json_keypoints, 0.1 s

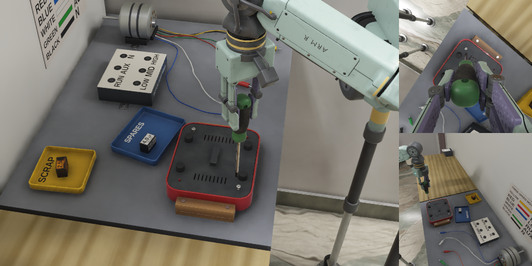R 522 151 245, -1 0 -100, 93 37 -1, 31. Base. Camera 659 885 886, -6 -73 -68, -100 8 0
{"arm": {"points": [523.0, 151.1, 365.4, 498.4, 141.6, 245.5, 545.9, 160.4, 245.2]}, "base": [0.0, 0.0, 0.000]}

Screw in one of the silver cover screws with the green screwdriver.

{"arm": {"points": [520.1, 155.6, 362.6, 510.6, 150.5, 242.6, 529.0, 160.2, 242.5]}, "base": [0.0, -0.1, 0.000]}
